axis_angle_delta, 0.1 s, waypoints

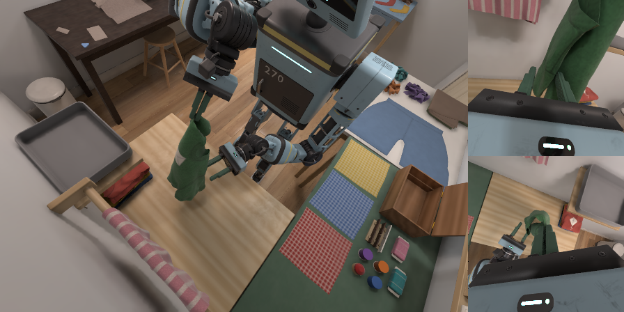R 560 -29 1285, 53 0 -85, 48 -83 29, 3. L 563 33 1032, 97 -25 -4, -25 -97 2, 39. Base. Camera 792 220 1709, -43 -21 -87, -65 75 14

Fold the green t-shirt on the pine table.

right position: 0.0 -0.1 0.0; rotation: -0.26 -0.08 0.96 0.8; gripper: 0.5
left position: -0.1 0.0 0.0
base: 0.0 0.1 0.0
